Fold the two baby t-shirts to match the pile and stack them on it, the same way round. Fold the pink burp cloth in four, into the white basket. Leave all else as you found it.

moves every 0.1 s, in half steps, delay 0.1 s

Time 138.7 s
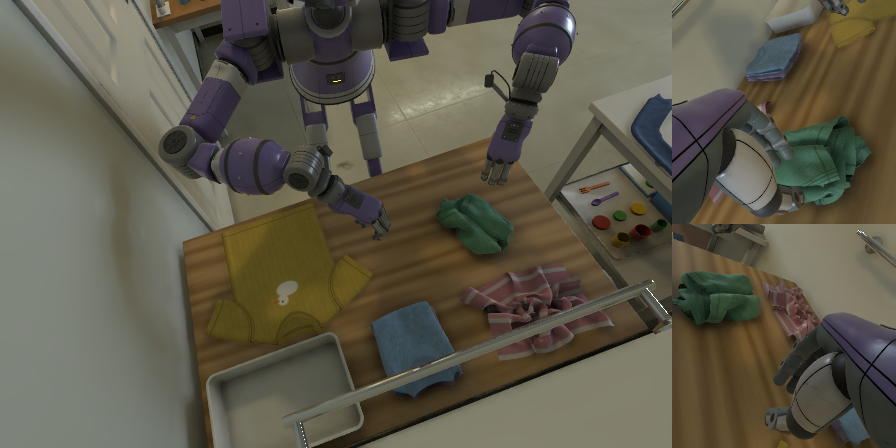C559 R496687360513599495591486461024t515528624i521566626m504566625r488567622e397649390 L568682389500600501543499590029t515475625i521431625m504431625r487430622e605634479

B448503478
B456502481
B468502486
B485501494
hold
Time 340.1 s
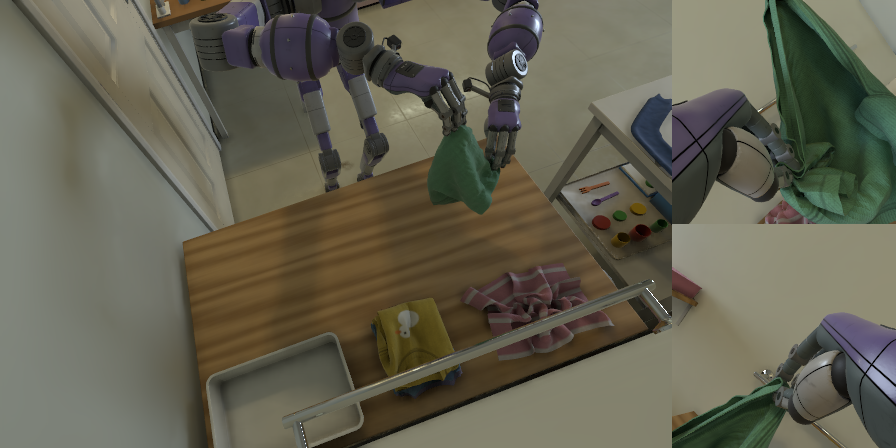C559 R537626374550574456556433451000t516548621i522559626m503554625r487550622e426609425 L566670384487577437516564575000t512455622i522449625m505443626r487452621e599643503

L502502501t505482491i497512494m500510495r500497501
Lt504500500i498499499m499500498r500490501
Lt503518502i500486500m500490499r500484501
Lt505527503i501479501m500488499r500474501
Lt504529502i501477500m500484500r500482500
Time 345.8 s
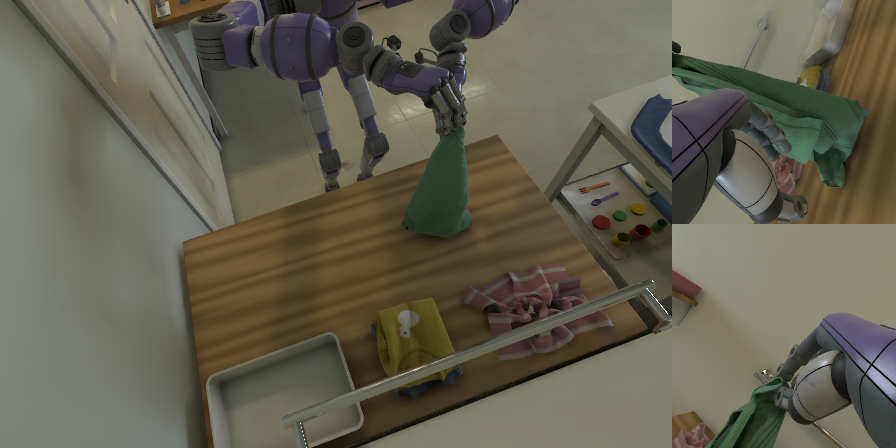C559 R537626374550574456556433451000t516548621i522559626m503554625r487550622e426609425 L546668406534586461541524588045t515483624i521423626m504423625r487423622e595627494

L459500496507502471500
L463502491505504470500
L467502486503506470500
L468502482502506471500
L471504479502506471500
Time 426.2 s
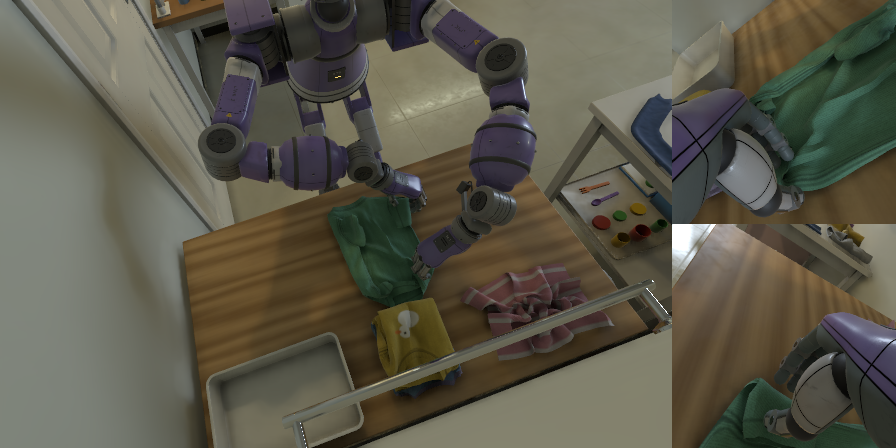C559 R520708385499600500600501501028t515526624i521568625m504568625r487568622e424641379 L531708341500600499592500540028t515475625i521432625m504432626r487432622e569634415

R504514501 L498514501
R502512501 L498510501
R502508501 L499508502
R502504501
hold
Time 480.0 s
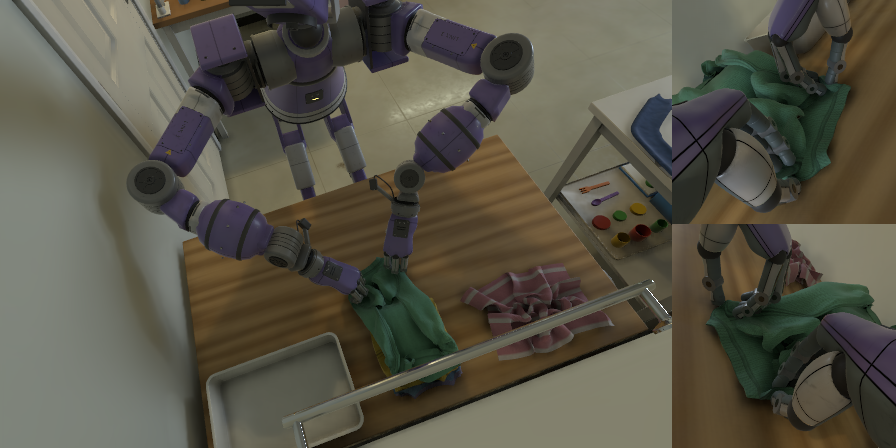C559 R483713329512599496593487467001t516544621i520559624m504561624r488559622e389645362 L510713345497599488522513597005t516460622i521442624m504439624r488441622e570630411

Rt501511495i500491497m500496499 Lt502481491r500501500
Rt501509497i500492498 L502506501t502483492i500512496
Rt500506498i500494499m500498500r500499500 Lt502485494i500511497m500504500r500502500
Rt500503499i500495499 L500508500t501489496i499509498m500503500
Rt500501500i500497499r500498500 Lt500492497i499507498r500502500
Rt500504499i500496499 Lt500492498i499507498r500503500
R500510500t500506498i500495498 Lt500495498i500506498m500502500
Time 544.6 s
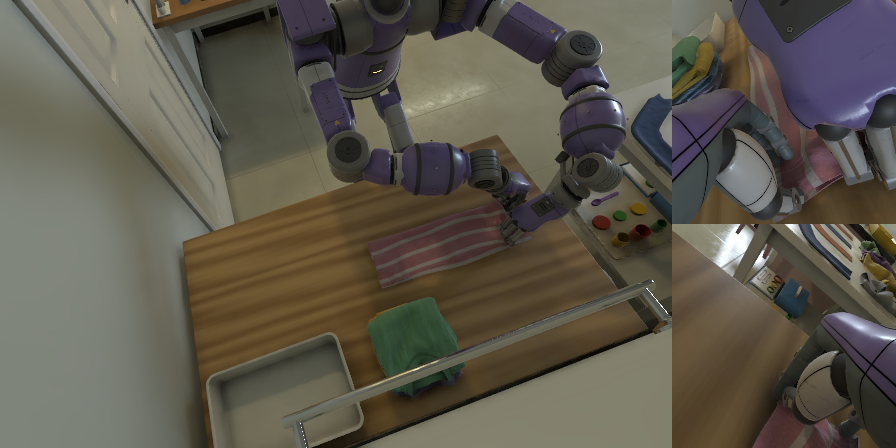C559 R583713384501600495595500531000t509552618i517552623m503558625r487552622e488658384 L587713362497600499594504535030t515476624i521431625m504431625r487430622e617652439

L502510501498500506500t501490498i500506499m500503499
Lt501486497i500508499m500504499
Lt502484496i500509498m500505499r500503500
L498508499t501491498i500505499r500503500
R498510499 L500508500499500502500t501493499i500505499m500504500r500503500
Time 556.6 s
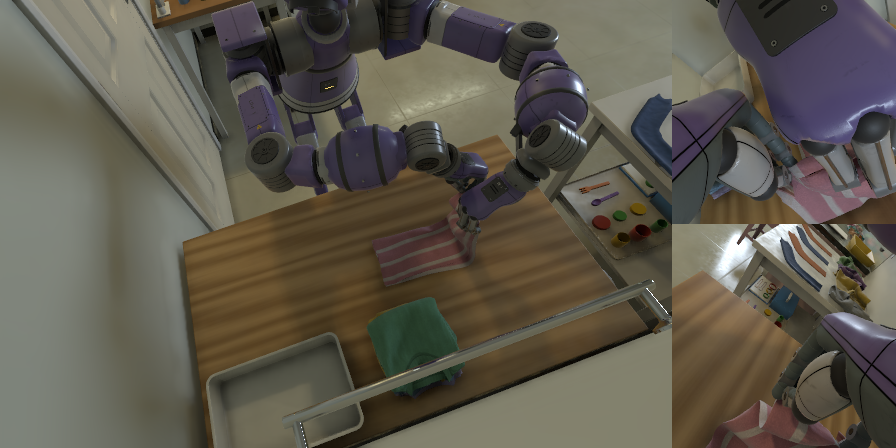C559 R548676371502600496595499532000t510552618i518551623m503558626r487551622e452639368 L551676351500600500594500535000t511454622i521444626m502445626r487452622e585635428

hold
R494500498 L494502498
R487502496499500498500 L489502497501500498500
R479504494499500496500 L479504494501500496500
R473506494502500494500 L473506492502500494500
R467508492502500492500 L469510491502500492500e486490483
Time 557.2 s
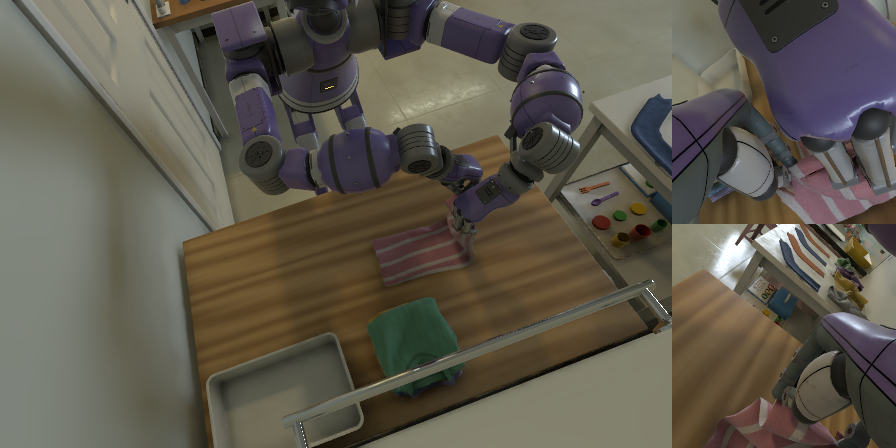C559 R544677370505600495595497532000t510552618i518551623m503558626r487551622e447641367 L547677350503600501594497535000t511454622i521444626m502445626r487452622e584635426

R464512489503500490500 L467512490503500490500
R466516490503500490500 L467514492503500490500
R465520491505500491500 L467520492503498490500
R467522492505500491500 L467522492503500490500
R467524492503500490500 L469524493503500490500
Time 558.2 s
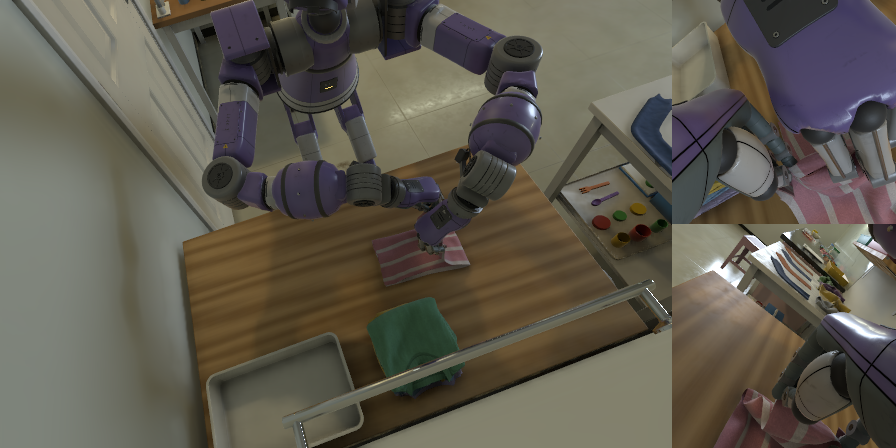C559 R527687366521598501593480531000t510552618i518551623m503558626r487551622e425653368 L532688346519598507592480534000t511454622i521444626m502445626r487452622e575635416

R471528493503500490500 L473526494502500492500
R471528493502500492500 L473528494501500490500e478498483
R471530493502500492500 L475528494501500490500
R473528494502500492500 L475526494502500492500
R473528494502500492500 L475528494502500492500
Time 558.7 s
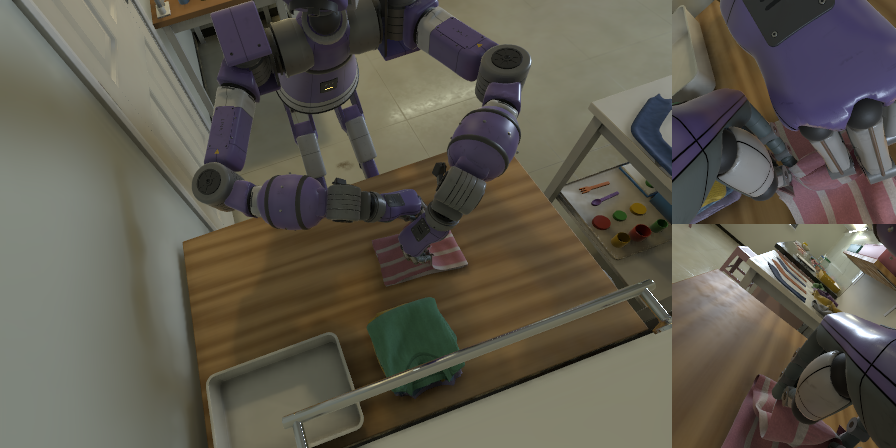C559 R519695364529596503591472530000t510552618i518551623m503558626r487551622e413661372 L525695344527596509590471534000t511454622i521444626m502445626r487452622e567636410

R471530493502500492500 L475530494502500492500
R471530493505500491500 L475528494502500492500
R473528494505500491500 L475528494502500492500
R473528494502500492500 L475528494502500492500
R471530493502500492500 L475530494502500492500
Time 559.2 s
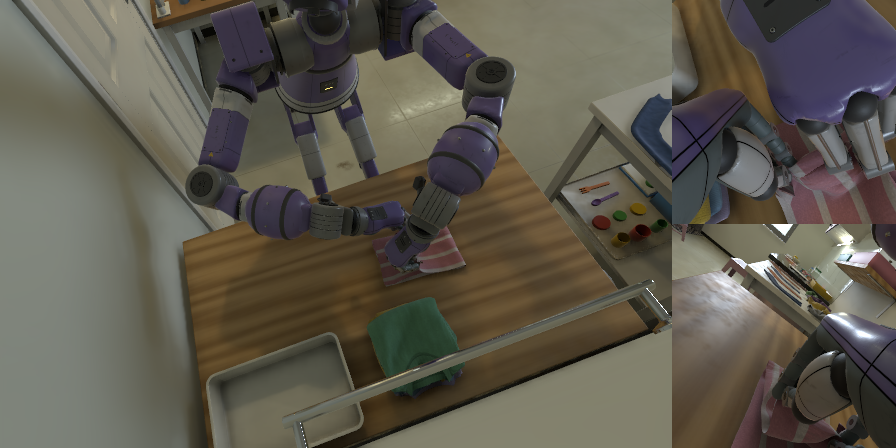C559 R513702363536593506589464529000t510552618i518551623m503558626r487551622e407666376 L519702343534594511588465533000t511454622i521444626m502445626r487452622e561638406

R475530494502500492500i501486494 L475528494502500492500
R476528495502500494500e483510516 L476526495502500494500
R480524496501500496500t509518491m502489495 L480524496500500494500
R487518496501500496500t509518491 L487518496
R489514497 L490514497501500498500
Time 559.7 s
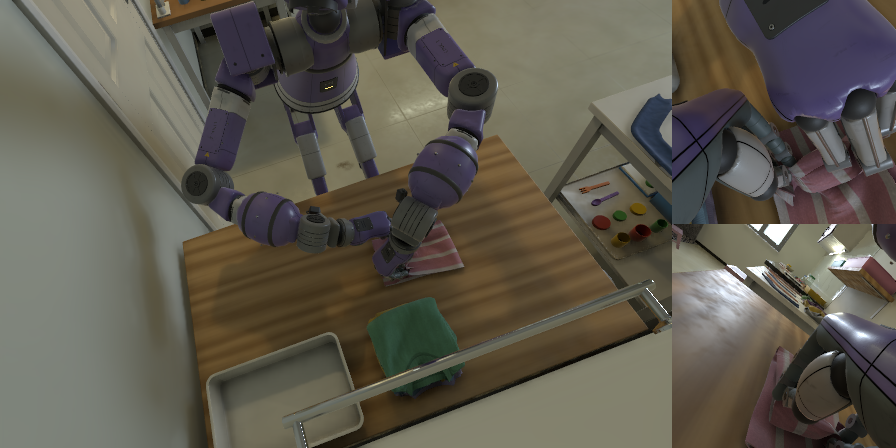C559 R507709361541591507587459528000t509552619i518550623m503558626r487551622e402670380 L513709342539591513585459532000t511453622i521444626m502445626r487452622e553641403

R494506498m501488494r500499500
R498502499 L498502499
Rt509518490
hold
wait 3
L502500501
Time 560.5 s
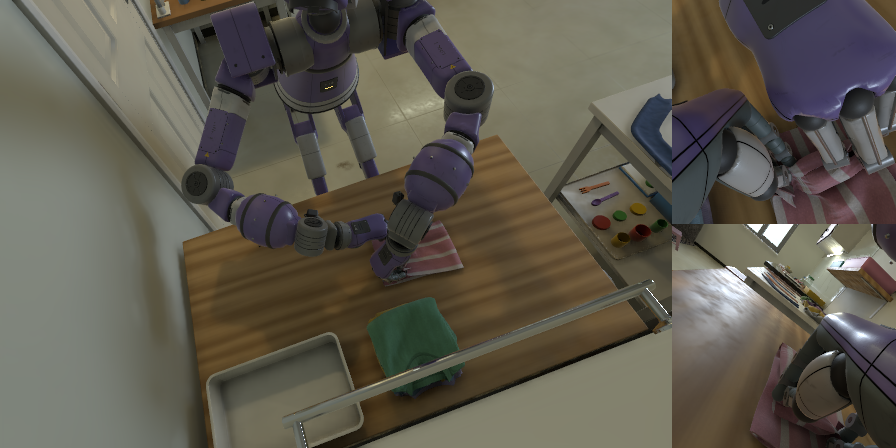C559 R506710361541591508586458528000t509553619i518550623m504558627r487551622e401671381 L512710341540591513585458532000t511453622i521444626m502445626r487452622e551642402

hold
hold
hold
R500500500501500498500t509515492i502488494m500488494 L499500498501500498500t507478489i499520491m502511495
Rt507503499i502494497m500493496r500503500 Lt505490496i499512495m502506497r500496500
R498502499501500498500t506488504i501506501m500498498r500507500 L499500498501502496500t504506502i501501499m502498499r500492500
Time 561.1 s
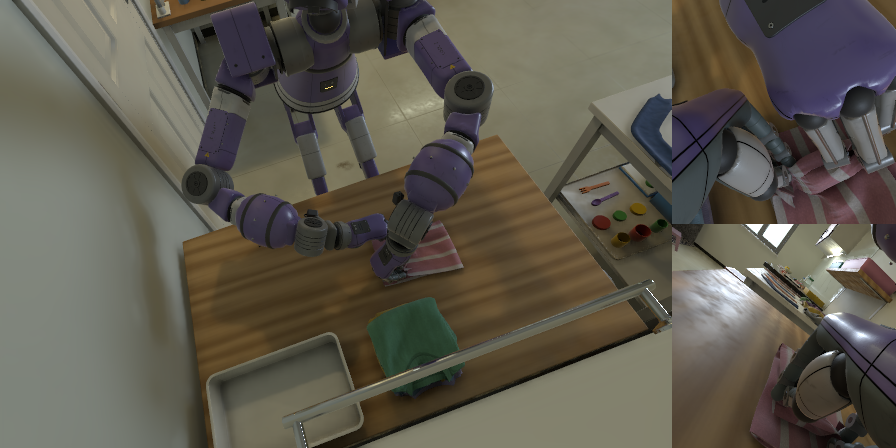C559 R506710361542590508586457528000t510553619i521547622m503559627r487551622e401672382 L512710341540591514585458532000t510454622i519444626m502444626r487451622e550642402

R498502499501500498500t505483505i500511503m501499498 L499500498t505509503i502500499m502499499
R498502501503498497500t505477506i501513503m501503498r501509499 L498500499501500498500t505516503i501495499m502495498r500490500
R498500499t507478506i501510503m501501498 L498500499501500498500t504511502i500498499m501498499r500496500
R498500499501500498500t503487502i500508501m500505499r500508500 L499500498501500496500t501509500i500493500m500494500r500493500
Rt500497500i500504500m500503500r500504501 L497500497t499503500r500495500
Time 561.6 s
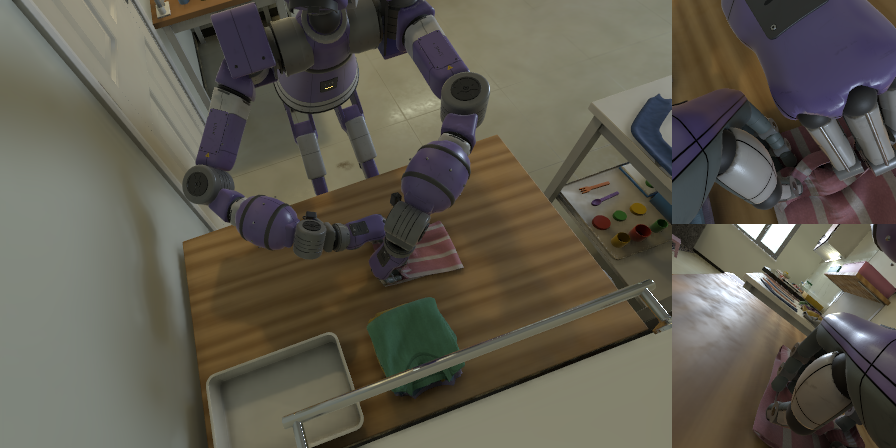C559 R505710361544589510585456528015t516530625i521560625m504561625r488561621e401673382 L512710341542590514584455531013t516468625i521441625m505441625r487441622e549642401

R498500499501500498500t499501500 Li500497501
Rt499502500
Rm500500501
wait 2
R496500499 L496500499
R492500500i500501500m500501500 L492500498i500499500m500499500r500499500
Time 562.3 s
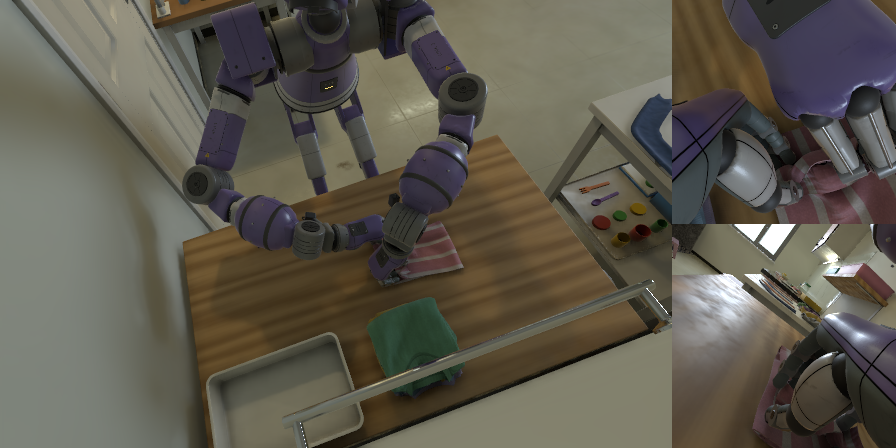C559 R505710361545589510584455528019t515530625i521563625m504564626r488564622e401673383 L512710341543589514583455531018t515470625i521437626m504437625r487436622e548642401

R486498498 L487498496
R484496497t500499500r500501500 L485496495t500501500m500499500
R483494495 L481494494
R481492494499500502500i500501500m500501500 L481492492i500499500m500499500r500499500
R481486494499500504500 L481486492499500504500
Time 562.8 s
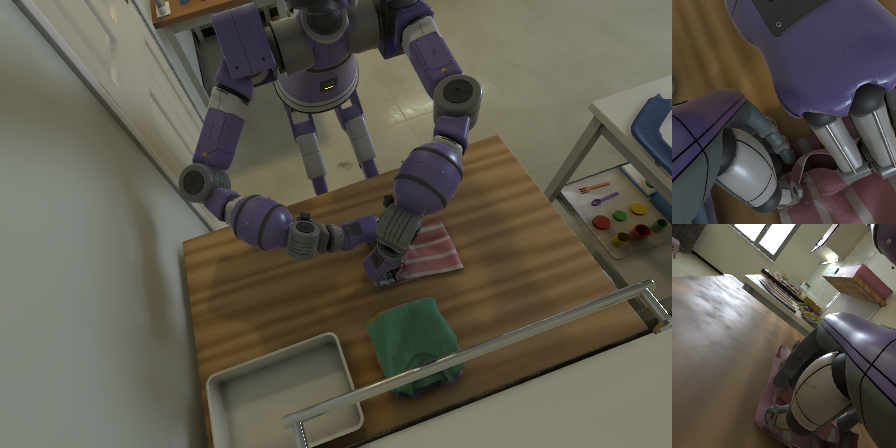C559 R502710360545589510585455528020t515529625i521564625m504564626r488565622e398672383 L508710339543589514583455531020t515471625i521436626m504436625r487435622e545642400

R483480495498500506500t500499500i500501500r500501500 L485480493498500508500t500501500i500499500m500499500e499488498
R488480498498500508500 L491478495498500508500
R492478500497500510500i500501500m500501500 L493478496498500508500i500499500m500499500r500499500
R496476501497500510500 L495478496497500510500
R496476501497500510500t500499500 L497476497497500511500t500501500
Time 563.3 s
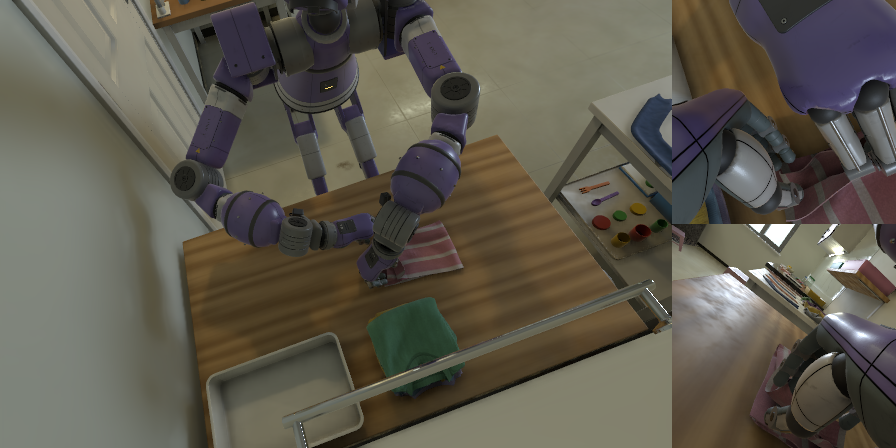C559 R498705359539592508587460529022t515528625i521565625m504565626r488566622e395668382 L505705338538591513586460532022t515472625i521435626m504434625r487434622e544639399

R498478501497500510500 L498478499497500510500
R498480501497500510500 L501480498498500508500
R499484502498500506500 L501484498498500506500
R499488502499500504500e498484493 L500488500498500506500
L500494500
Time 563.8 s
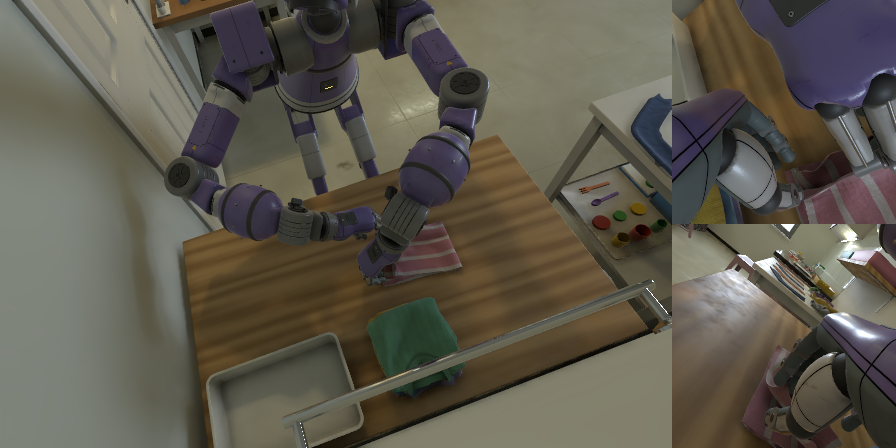C559 R497700359532595505590468530024t515527625i521566625m504566626r488566622e395663380 L504700337531595510589467533024t515473625i521434626m504434625r487433622e548638400

R500498500
hold
hold
hold
L504494501499500502500t500499500i500501500m500501500r500501500
L506486502499500504500t500497500i500503500m500503500r500503500
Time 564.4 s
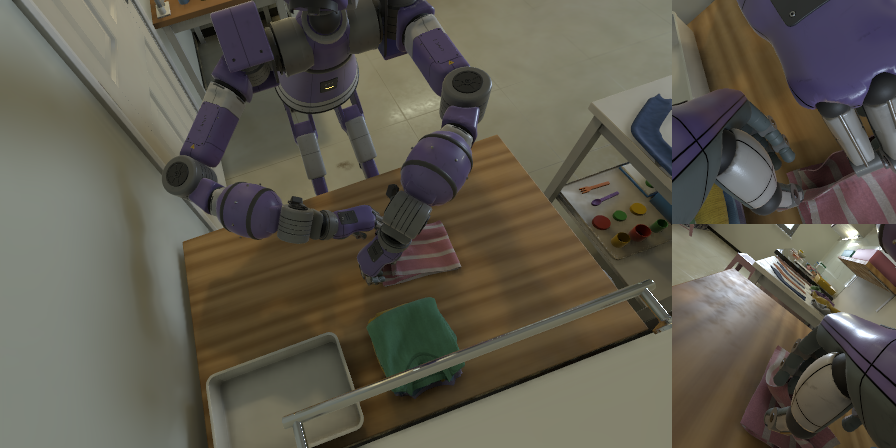C559 R497699359531595505590469530024t515527625i521566625m504566626r488566622e395662380 L504699337530595510589469533024t515473625i521434626m504434625r487433622e549638401

R498502501499500502500 L510480503498500506500t501494499i500504499m500501500
R496502501 L513478506498500508500t500497500m500502500
R496504499 L520484508497500511500t500496499i500504499r500502500
R496504499 L526494510496500513500t501490497i499507498m500504499r500503500e542502519
R494504498 L533504514495500515500t500499500i500499500m500501500e551508526
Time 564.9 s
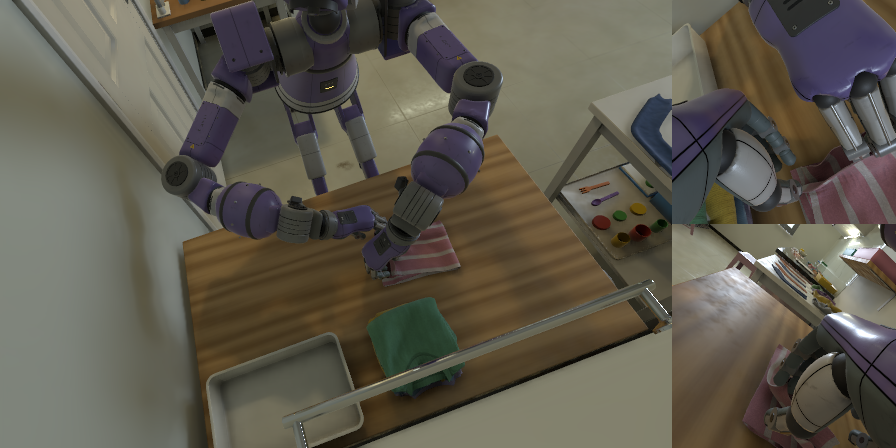C559 R496699359531595505590469530024t515527625i521566625m504566626r488566622e395662380 L507694338524597508591475534015t515468624i521439625m504436625r487436622e555637403

R492504498 L538508518495500515500t501493498i500502499m500502499r500503500
R494504500 L536514519498500514500t499504502i500498502m500501501
R494504498 L531516516498500514500t500497499i500501500m500501500
R494504498 L523520513496500513500t501487496i499507498m500505499
R496504499 L515522511497500511500t500502501i500500501m500501500
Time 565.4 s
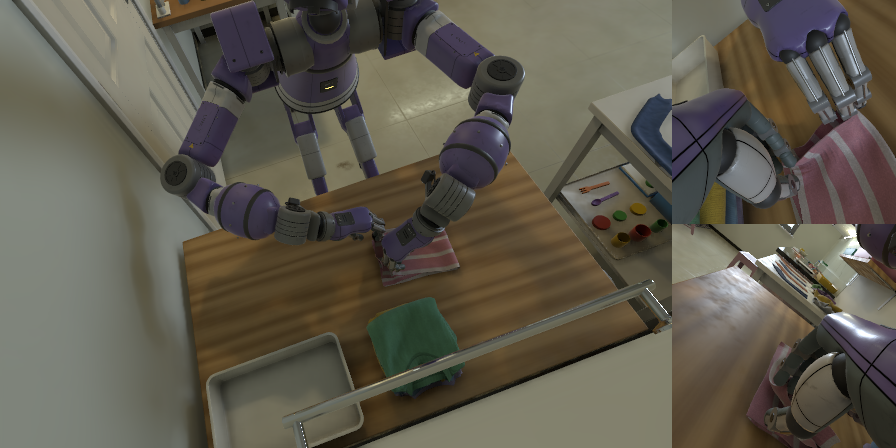C559 R494701359531595505590469530024t515527625i521566625m504566626r488566622e393662381 L516697343509599503593490535007t515463623i521441625m504439625r487440622e569643412

R496504501 L512528508497500510500i500498501
R496506501 L509532505498500508500m500499501
L505532504498500508500
R498504499 L503532503498500506500
L501526502499500504500
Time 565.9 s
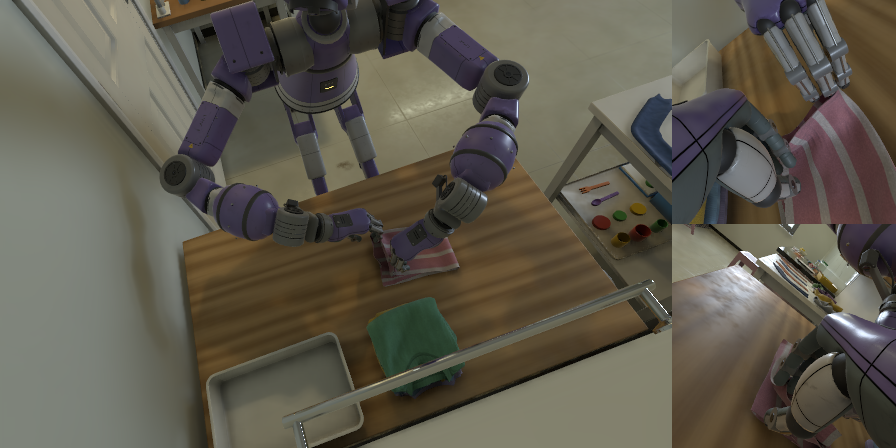C559 R493702359531595505590469530024t515527625i521566625m504566626r488566622e393662381 L518704344502600501594498535009t515465624i521441625m504441625r487440622e572648415

R498502499 L502520501
hold
R500502500 L500502500
hold
hold
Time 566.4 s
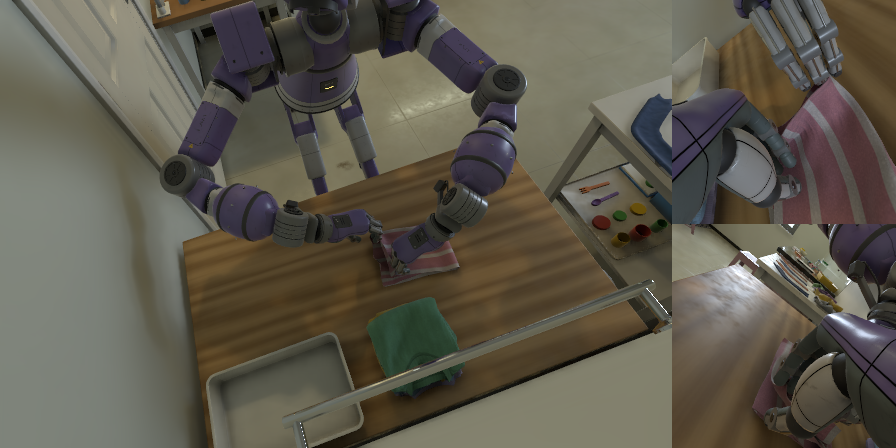C559 R493702359531595505590469530024t515527625i521566625m504566626r488566622e393663381 L518708345500600500594500535010t515465625i521441625m504441625r487440622e572651416

L500500500
L500502500
L500506500
L500508500e500498500
L500508500e500498500
L500508500
L500510500
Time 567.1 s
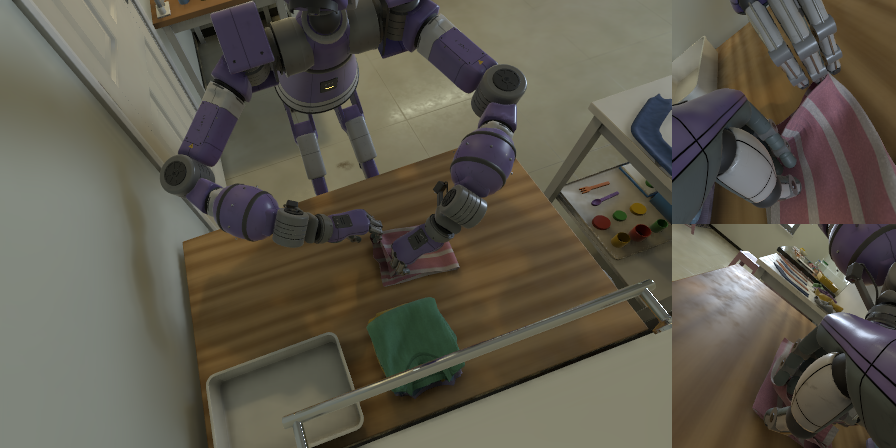C559 R493702359530595505590470530024t515527625i521566625m504566626r488566622e393663381 L518710345500600500594500535010t515465625i521441625m504441625r487440622e572651416

L501508498
L500508500
L500508500
L500510500
L500508500499500502500
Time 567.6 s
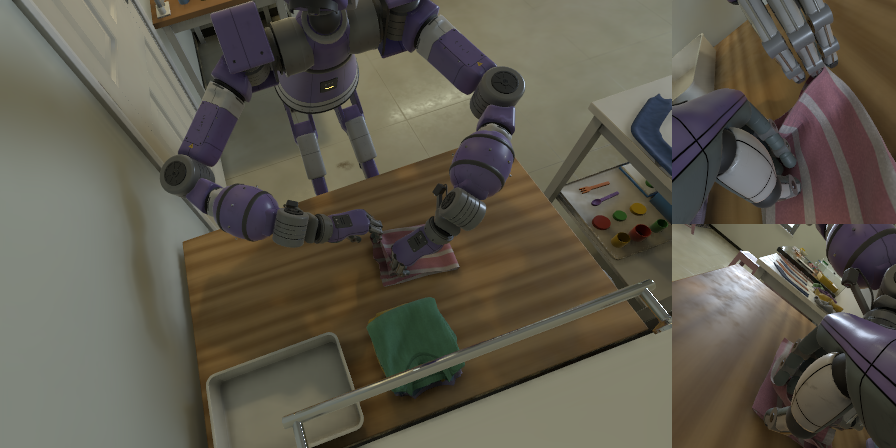C559 R493702359530595505590470530024t515527625i521566625m504566626r488566622e393663381 L518712344500600500594500535010t515465625i521441625m504441625r487440622e571652416

L500510500
L500500500500500500500m500499500
hold
hold
hold
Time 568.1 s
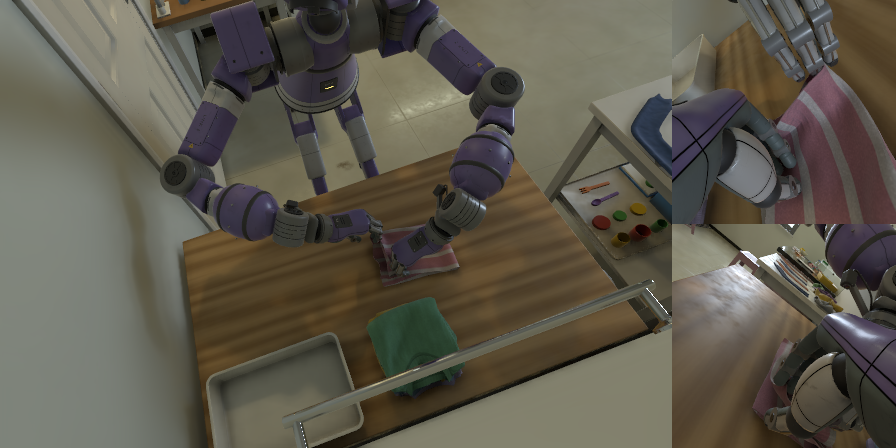C559 R493702359530595505590469530024t515527625i521566625m504566626r488566622e393663381 L518712344500600500594500535010t515466625i521441625m504441625r487440622e571653416

hold
Lm500499501
L500502500t499500500
L502504501
hold
L500504500
hold
Lt500500499
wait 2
Li501499501
Lt500501500r500501500
Lt500497499i500502499m500501499r500505500
R498498499r500501500 Lt501492498i499504498m500503499r500506500
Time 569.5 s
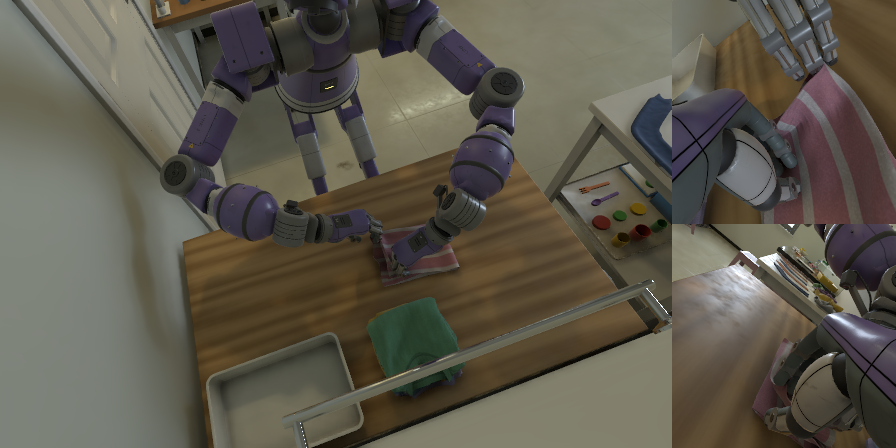C559 R493702359530595505590470530024t515527625i521566625m504566626r488566622e393663381 L518712344500600500594500535009t515466624i521442625m504441625r487442622e571653416

R496498501 Lt501490498i499505498
R494496500 Lt501491497i500505498m500503499
R493496502 Lt500495499
R493496502i500501500 Lt500499500i500501500
R491498502m500501500 Lt500502501i500499501m500499501
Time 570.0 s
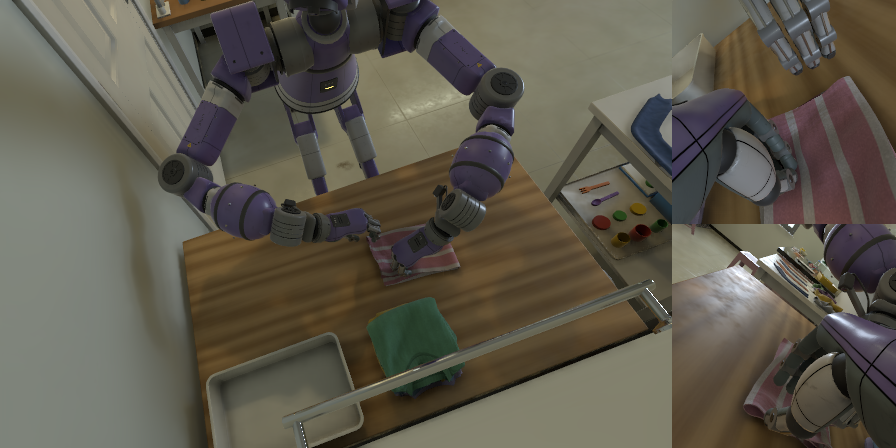C559 R492701359531595505590469530024t515527625i521566625m504566626r488567622e391662382 L518713344500600500594500535000t516457622i521446624m504445623r487447622e571653416

R491496502 Lt500504501r500501500
R491496503 Li500499501
R491496502t500499500 Lt500504501
R491496502 Li500498501m500499501
R491496502 Lt500503501
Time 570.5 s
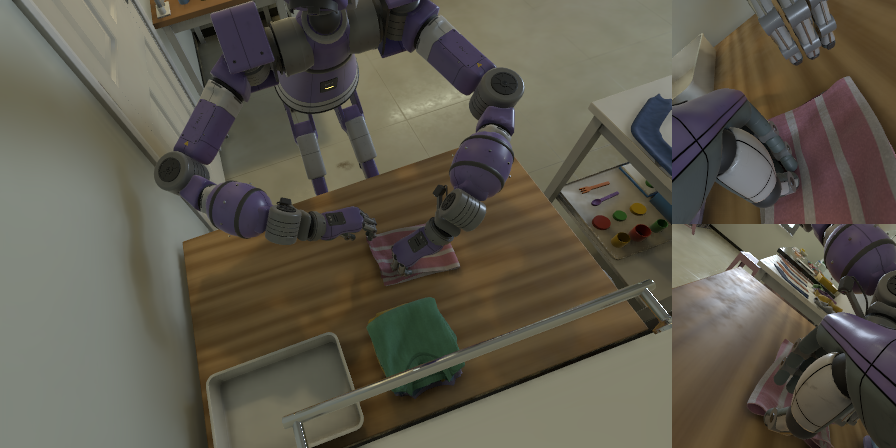C559 R489700360531595505590470530025t515527625i521567625m504567626r488567622e390661383 L518713344500600500594500535002t516461623i521445624m504444624r487447622e571653416

R491496502
R493496502
R496498501
R496498501 Lt499503501
Li500497501
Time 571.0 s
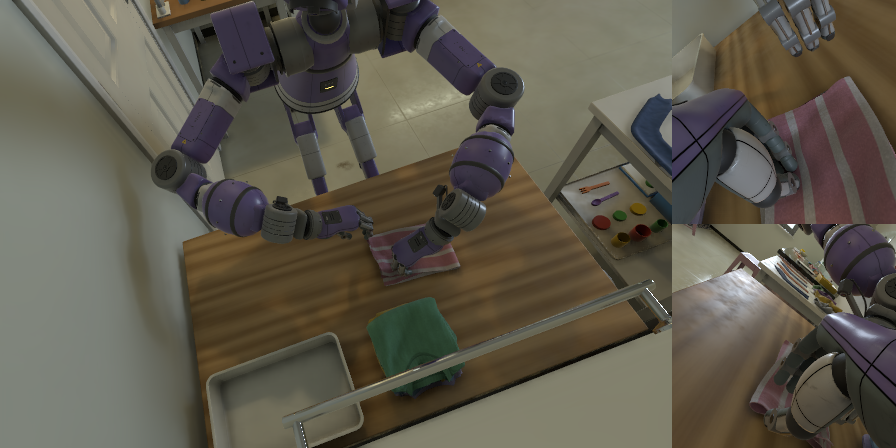C559 R487699360531595505590469530026t515527625i521567625m504567626r488567622e388661383 L518713344500600500594500535002t516462623i521445625m504444624r487448622e571653416

hold
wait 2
R501498498500504500500i500501500r500501500 L502496501
R502494499499510502500t500499500m500501500 L502486501500498500500m500498501r500498500
R502492499501518504500 L503476503500496500500t500503501i500496501m500496501r500494500
R502490501500522506500t500498500i500501500m500502500r500502500 L503468505500494500500t500503500i500497500m500496500r500492500
